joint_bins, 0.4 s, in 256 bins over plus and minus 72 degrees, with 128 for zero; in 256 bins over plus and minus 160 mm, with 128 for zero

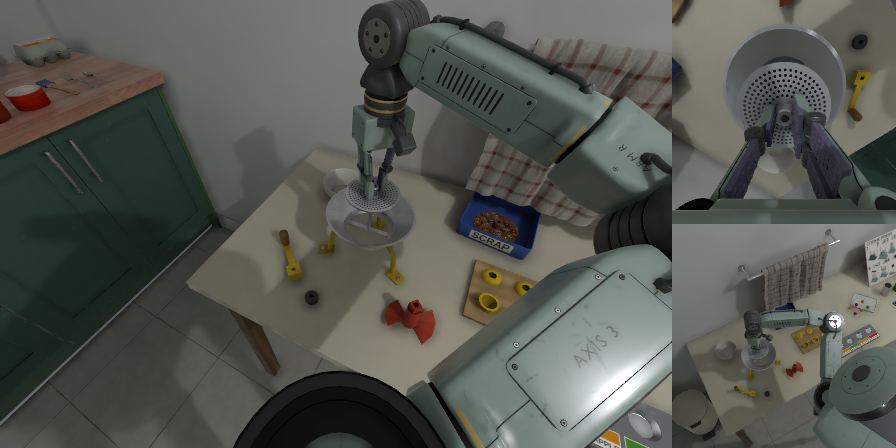R joints 65 109 -72 107 113 -101 26, 662 -60 209, 0 0 -100, -36 93 0, 18. Torso joints 587. Base. Camera 235 2 555, 68 2 -73, 3 -100 0

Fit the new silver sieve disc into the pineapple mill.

128 127 127 129 127 129 128 20 128 128 128 128
